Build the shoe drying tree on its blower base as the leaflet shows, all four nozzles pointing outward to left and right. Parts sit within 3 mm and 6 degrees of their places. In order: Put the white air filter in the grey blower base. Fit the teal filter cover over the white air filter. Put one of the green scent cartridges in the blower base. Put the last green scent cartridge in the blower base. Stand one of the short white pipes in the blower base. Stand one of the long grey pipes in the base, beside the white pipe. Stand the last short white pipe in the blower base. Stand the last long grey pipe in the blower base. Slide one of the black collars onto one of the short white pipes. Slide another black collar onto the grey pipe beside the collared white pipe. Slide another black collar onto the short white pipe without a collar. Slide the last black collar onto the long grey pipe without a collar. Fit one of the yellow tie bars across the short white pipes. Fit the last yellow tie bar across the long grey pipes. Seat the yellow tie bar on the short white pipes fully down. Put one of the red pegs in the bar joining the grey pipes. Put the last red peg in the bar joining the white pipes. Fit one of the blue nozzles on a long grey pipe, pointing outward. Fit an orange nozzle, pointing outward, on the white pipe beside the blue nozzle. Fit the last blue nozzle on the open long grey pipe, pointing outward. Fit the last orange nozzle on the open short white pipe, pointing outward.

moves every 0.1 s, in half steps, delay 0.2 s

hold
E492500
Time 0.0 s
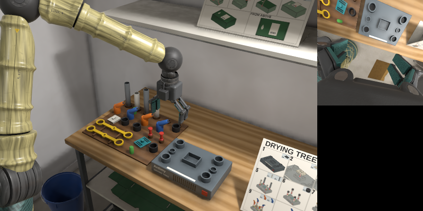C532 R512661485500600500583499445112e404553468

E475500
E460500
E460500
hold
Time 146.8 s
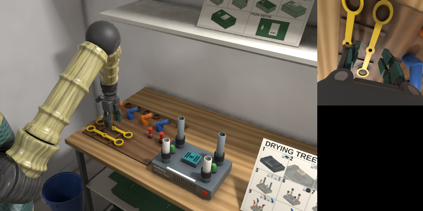C532 R440732571501600500556500583060e455587490

hold
R501500498
hold
hold
R502506501500502500486
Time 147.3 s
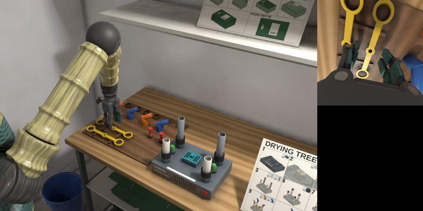C532 R441732571501600500556500583060e455587490

R503514500
R503524500
R500528500501500498500
R500522500
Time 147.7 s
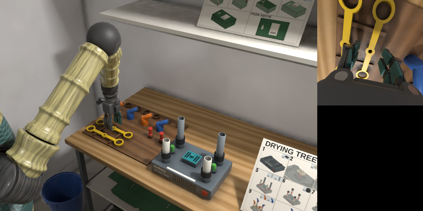C532 R441735571501600500557500582060e456589491

R499514502
R500508500
hold
hold
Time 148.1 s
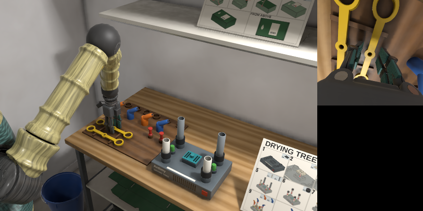C532 R441739571501600500557499582046e455590493

R498498499
hold
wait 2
R500500500500500500473
hold
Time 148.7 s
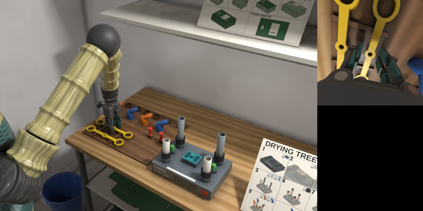C532 R441739571501600501557499582046e455590493

hold
hold
hold
hold
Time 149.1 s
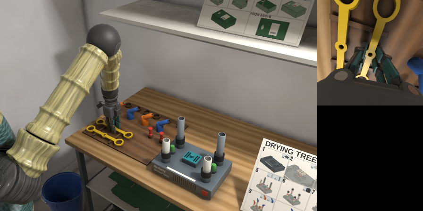C532 R441739571501600501557499582024e455590493

R500494500500500500493
R500484500
R501466498
R504444495
R512424486
R528410471
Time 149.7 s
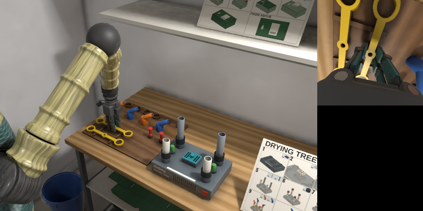C532 R442734570501600501557499582024e455586489

R548406457
R562412440e544456400
R574422430
R581432422
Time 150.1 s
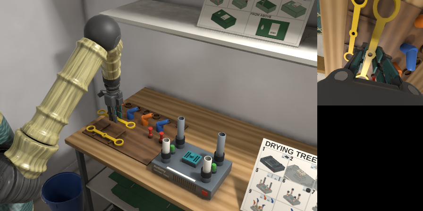C532 R449715563501600501557498582024e461576471

R585442420
R588452417
R590460414
R590466414e540496397
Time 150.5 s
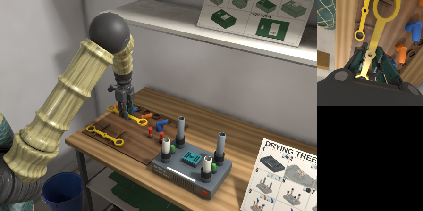C532 R467701546501600501557498582024e470570447

R592470413e540502397
R593474411e535506398
R594480413e530510401
R596484411e529514403
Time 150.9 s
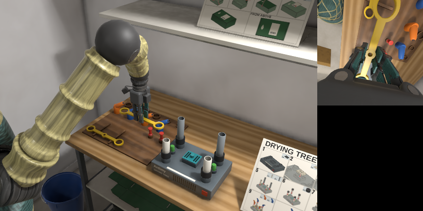C532 R486694527501600501557499582024e479570424

R594488410e526518406
R596492411e523520409
R593496414e521524418
R589502416498500499504e519526424
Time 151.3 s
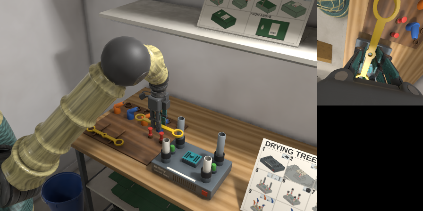C532 R506690508500600501557499582024e485574403

R578508425e515526437
R565514437e514524454
R549520455e512518471
R532524472e512514486
